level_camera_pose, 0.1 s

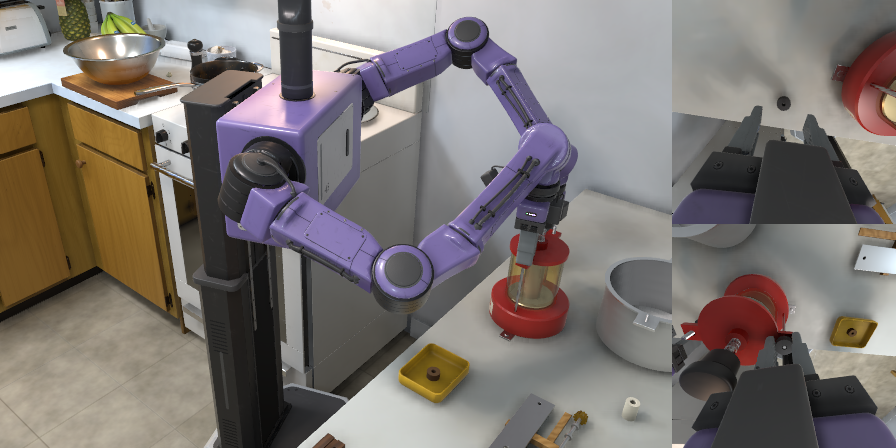R 350 657 1001, 0 100 0, -39 0 -92, 24. L 447 772 1218, 0 100 0, -65 0 -76, 60. Base. Camera 1662, 0 51 86, 100 0 0
R587664500500600500461500408024 L612693554500600500435500424060 B500500500

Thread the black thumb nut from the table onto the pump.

R588665500500600500461500408000
